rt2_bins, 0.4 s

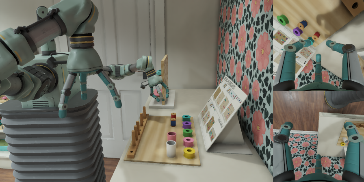R 304 -410 351, 0 0 -100, 57 82 0, 142, tips 0 -82 147, 71 41 147, -71 41 147. L 550 284 141, 39 -17 -91, -78 46 -42, 48, tips 0 32 146, 28 -16 147, -27 -16 147. Base. Camera 470 -952 530, -6 96 -26, 100 5 -5

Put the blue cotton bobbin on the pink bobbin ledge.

0 128 127 128 128 128 128 0 128 128 128 128 128 128 128 128 128 153 70 95 132 147 180 169 128 128 128 128 128 128 128 128 128 128 128 128
